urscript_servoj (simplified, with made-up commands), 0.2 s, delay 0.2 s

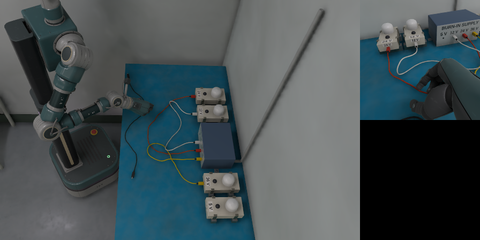R joints -43 12 9 134 -9 -41 85, 341 -251 844, 57 34 -75, 53 -85 1, 11, tips 15 28 125, 15 65 126, 7 44 74, -10 40 66, -21 39 59. Torso joints 748. Base. Camera -192 -1138 2224, 37 43 -82, 83 -55 9
servoj([-0.7557, 0.2065, 0.1558, 2.3303, -0.1509, -0.7184, 1.4760])
rq_move(226)
set_thumb([0.015, 0.028, 0.125])
set_index([0.015, 0.065, 0.126])
set_middle([0.007, 0.044, 0.074])
set_ring([-0.010, 0.040, 0.066])
set_little([-0.021, 0.039, 0.059])
set_torso([0.748])
set_base([0.000, 0.000, 0.0000])

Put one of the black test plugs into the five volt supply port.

servoj([-0.7074, 0.2247, -0.0701, 2.3428, -0.1835, -0.7144, 1.3466])
set_middle([0.006, 0.044, 0.074])
set_base([0.000, 0.000, 0.0001])
